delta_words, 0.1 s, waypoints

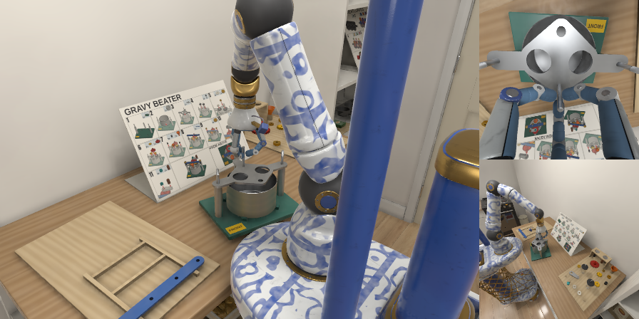R 10 488 928, -2 100 -3, -100 -2 -4, 10, tips 0 -13 132, 12 7 133, -11 5 133. Base. Camera 1526, 0 47 88, 100 0 0

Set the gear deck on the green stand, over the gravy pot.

R left 1 up 24 tipaway 0 open 14t500493500i505504500m493504499 B500500500
